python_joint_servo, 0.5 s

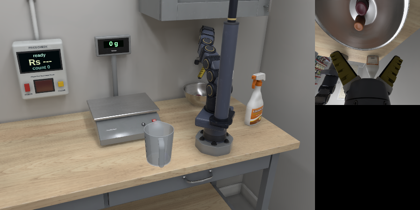R joints 44 22 16 8 -21 33 -33, 159 -442 159, -26 27 -93, -61 -79 -6, 88. Camera -245 1134 721, 38 -82 -42, -91 -42 1
arm.servo_j([0.762, 0.391, 0.275, 0.142, -0.371, 0.569, -0.582])
arm.gripper.move(0.088)

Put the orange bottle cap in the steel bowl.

arm.servo_j([0.766, 0.395, 0.270, 0.135, -0.372, 0.578, -0.592])
